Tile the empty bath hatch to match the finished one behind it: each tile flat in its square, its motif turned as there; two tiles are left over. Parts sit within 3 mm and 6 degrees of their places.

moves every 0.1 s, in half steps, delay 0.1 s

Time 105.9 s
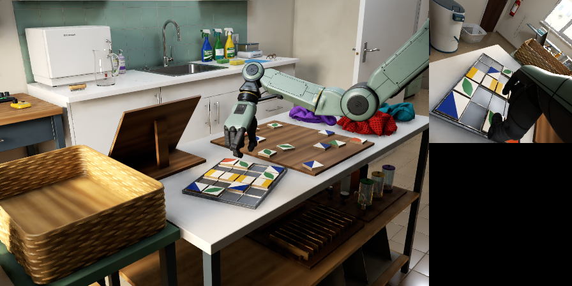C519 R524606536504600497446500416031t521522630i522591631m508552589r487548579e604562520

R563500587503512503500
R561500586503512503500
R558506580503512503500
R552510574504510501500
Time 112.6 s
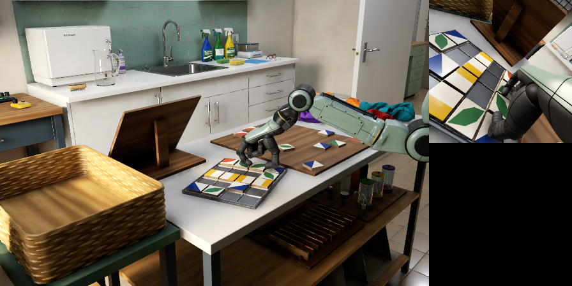C519 R533617535500600500411500545026t522525630i522585631m508554576r486552568e639583494

Rt500499500i500501500
R502498500
R502494500t500498500i500502500
R500488500t499497501i499504500m500499504r500498503
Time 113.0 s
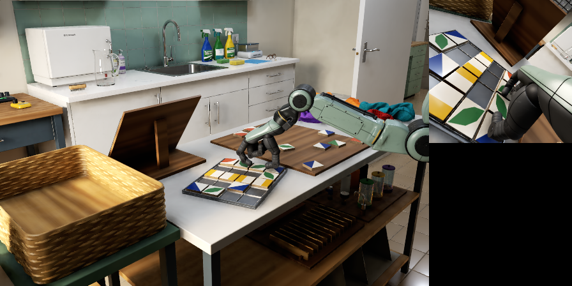C519 R533617534500600500411500545027t522524630i522586631m508554576r486552568e639583494

R498472500i499505501m500498508r500499506
R495458503t499499500m500498509r500499506
R478464518500498498500m500499509r500499507
R462480530r500499505
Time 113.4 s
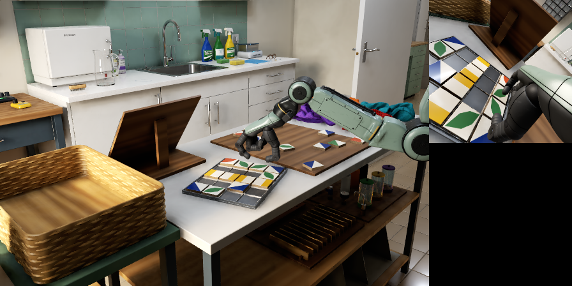C519 R532610535500600500411500545031t521522630i521591632m508552584r487551574e637583495

R471508524498500499500m500500504r500498505
R488528509
R500520500
R504506499
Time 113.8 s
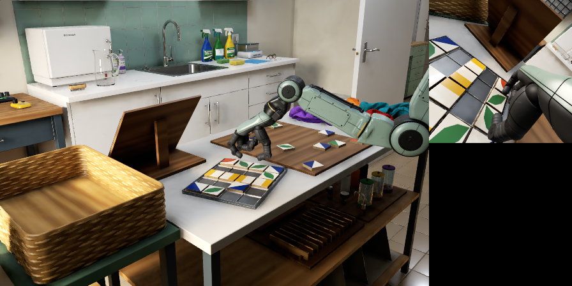C519 R527612539501600499410501544031t521522630i521591632m508552589r487549579e631581499

hold
R498500500
hold
hold
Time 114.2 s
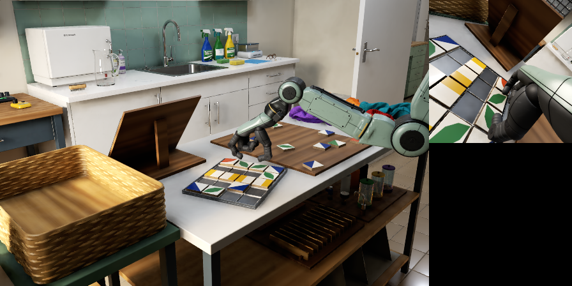C519 R527613539501600499410501544031t521522630i521591632m508552589r487548579e631581498

R502506500
R500510500
R500512500
R500512500
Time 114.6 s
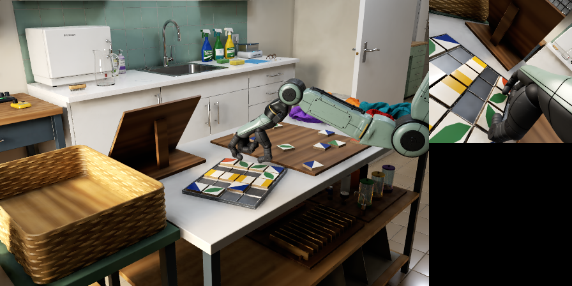C519 R527614539501600499410501544031t521522630i521591632m508552589r487548579e632581498

R498512500
R496508501
R493504504
R489502505
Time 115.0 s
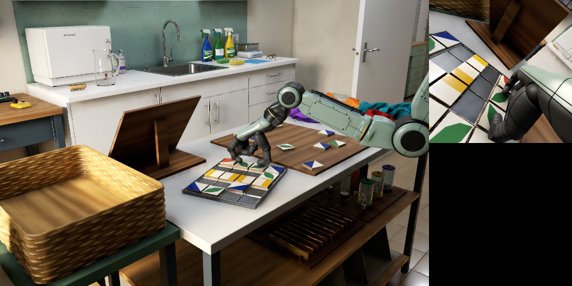C519 R527616539501600499410501544031t521522630i521591632m508552589r487548579e632581498

R489502505
R491500504
R497492503
R499482502
